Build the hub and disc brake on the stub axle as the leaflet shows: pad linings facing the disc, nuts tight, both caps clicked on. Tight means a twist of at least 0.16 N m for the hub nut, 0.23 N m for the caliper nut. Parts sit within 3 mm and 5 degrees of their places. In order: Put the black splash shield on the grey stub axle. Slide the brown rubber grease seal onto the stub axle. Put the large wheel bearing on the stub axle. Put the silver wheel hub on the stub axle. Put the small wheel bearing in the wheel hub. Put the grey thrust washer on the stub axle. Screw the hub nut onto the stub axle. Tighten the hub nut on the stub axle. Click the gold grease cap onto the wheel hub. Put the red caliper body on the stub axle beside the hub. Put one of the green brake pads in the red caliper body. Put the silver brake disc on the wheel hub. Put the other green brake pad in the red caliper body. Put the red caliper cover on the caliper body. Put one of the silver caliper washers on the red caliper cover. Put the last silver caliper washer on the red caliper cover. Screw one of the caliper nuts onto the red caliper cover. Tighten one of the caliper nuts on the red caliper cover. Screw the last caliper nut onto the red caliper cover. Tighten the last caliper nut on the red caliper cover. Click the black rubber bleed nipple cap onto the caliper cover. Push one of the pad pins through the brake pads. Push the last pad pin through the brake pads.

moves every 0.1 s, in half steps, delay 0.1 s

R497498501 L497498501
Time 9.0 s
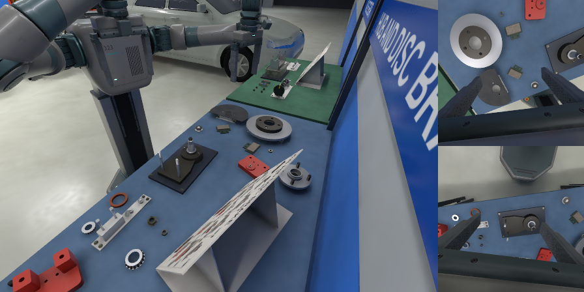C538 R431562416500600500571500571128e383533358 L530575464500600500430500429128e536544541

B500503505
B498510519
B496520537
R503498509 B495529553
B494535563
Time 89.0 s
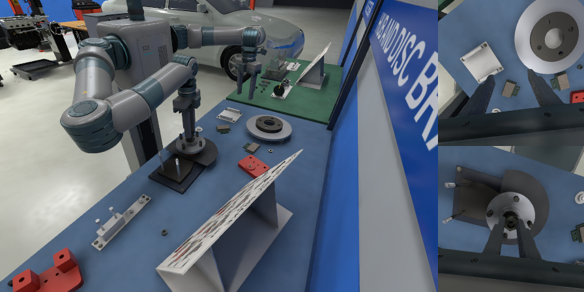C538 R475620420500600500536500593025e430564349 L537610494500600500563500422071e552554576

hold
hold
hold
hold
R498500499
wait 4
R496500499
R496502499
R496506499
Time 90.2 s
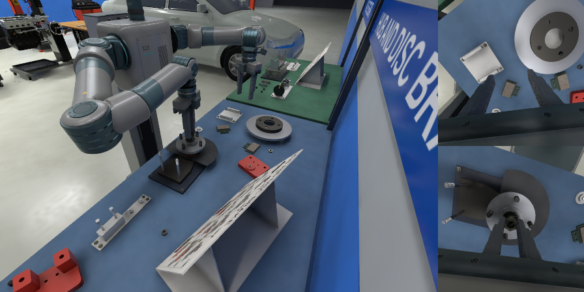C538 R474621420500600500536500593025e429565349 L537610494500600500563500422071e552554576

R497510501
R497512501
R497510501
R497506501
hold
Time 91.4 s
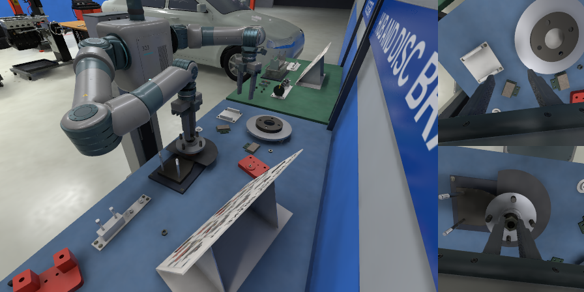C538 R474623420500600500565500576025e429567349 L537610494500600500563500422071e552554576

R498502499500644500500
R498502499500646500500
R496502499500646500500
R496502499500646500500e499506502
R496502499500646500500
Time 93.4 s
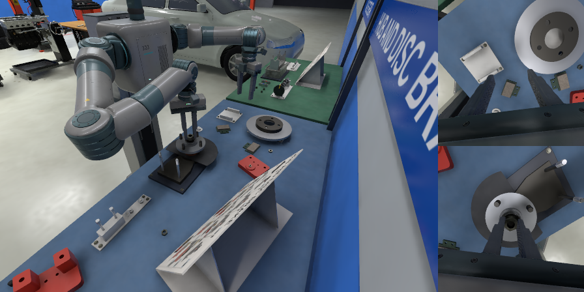C538 R474623420500600500401500485025e429570350 L537610494500600500563500422071e552553576

hold
hold
hold
hold
R497498501
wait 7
R497498501500500500515
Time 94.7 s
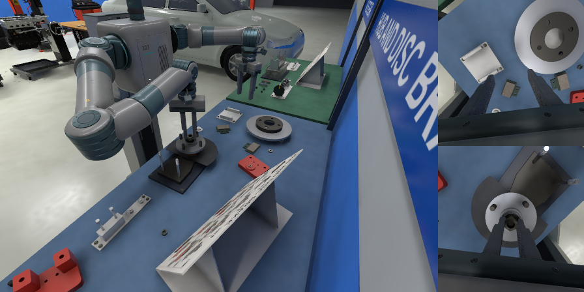C538 R474623420500600500400500496025e429570350 L537610494500600500563500422071e552553576

R497498501500500500513
hold
R497500501500472500500
R497502501500430500500
R497502501500388500500
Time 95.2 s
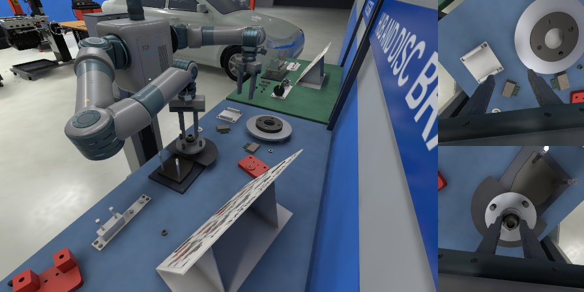C538 R474623420500600500400500490038e429570350 L537610494500600500563500422071e552553576

R497502501500364500500
R497500501500356500500
R497500501500352500500e499490497
R497498501500352500500
R497498501500350500500
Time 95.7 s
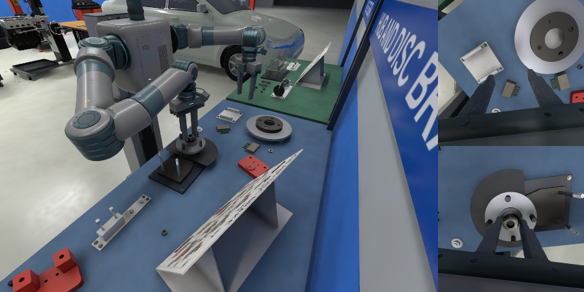C538 R474623420500600500446500416038e429570350 L537610494500600500563500422071e552553576

R497498501500352500500
R499498502500350500500
R500498500500352500500
R500498500500350500500e499494497
R497498501500352500500
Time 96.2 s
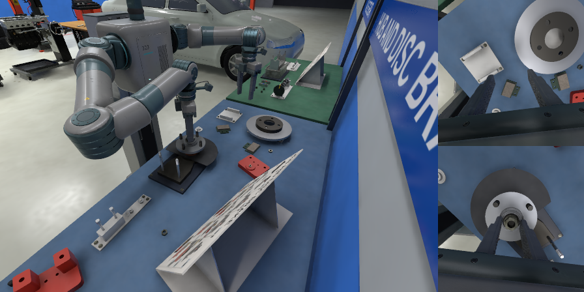C538 R474623420500600500543500410038e429569350 L537610494500600500563500422071e552553576

R497500501500352500500
R497498501500352500500
R498498499500350500500
R498498499500350500500e498494499
R497498501500350500500
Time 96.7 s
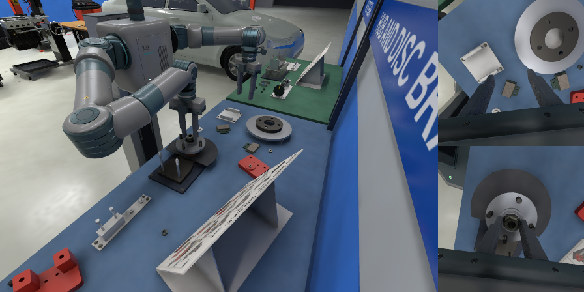C538 R474623420500600500599500488038e429568350 L537610494500600500563500422071e552554576

R497500501500352500500
R497500501500352500500
R497500501500352500500e499490497
R498498499500350500500
R500498500500350500500
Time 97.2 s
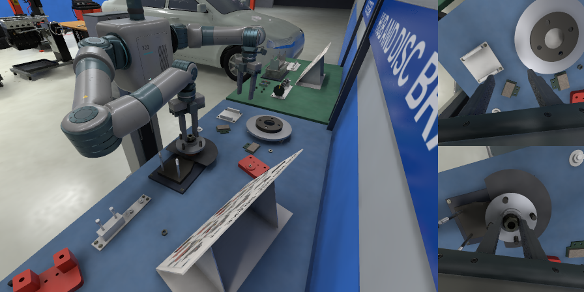C538 R474624420500600500563500577038e429567349 L537610494500600500563500422071e552553576

R499498502500350500500
R497498501500352500500
R497498501500352500500
R498496499500380500500
R500494500498422499500
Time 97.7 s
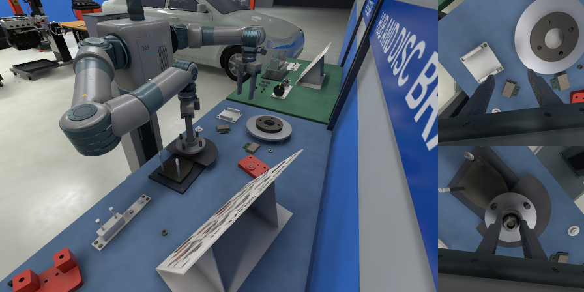C538 R474623420500600501469499595038e429566349 L537610494500600500563500422071e552553576

R500492500
hold
hold
R497498501500500500462
hold
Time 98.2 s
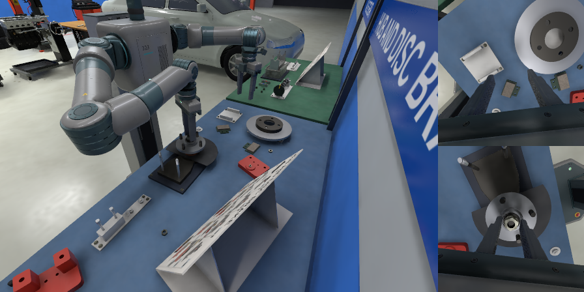C538 R474623420500600500447500585038e429566349 L537610494500600500563500422071e552553576

hold
hold
hold
R497500501500528500500
R497500501500572500500e500498500
R497500501500612500500
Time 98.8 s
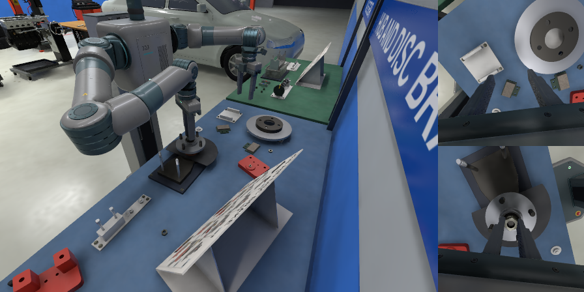C538 R474623420500600500457500590025e429566349 L537610494500600500563500422071e552553576

R497500501500636500500
R498500499500644500500
R498500499500648500500e498504499
R498500499500648500500
R498500499500650500500
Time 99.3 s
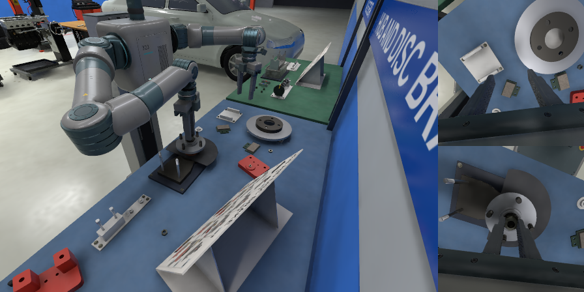C538 R474623420500600500548500587025e429566349 L537610494500600500563500422071e552553576

R498500499500650500500
R498500499500650500500e501504503
R498500499500648500500
R498500499500648500500
R498500499500650500500
